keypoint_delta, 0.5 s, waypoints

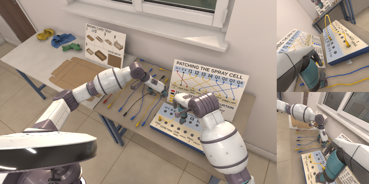R 88 833 498, -14 99 -4, -21 1 98, 49, tips 21 11 153, 22 105 155, 9 54 92. L -6 1002 745, 5 99 11, -95 1 31, 11, tips 24 -36 133, 26 -80 135, 9 -55 93. Base. Camera 1084, -11 78 62, 99 14 0

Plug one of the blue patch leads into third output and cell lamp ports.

R500500500500501504501500495t500500500i500500500m500501500 L503512508496500507504500502t500500500i500499500m500500499 B500500500
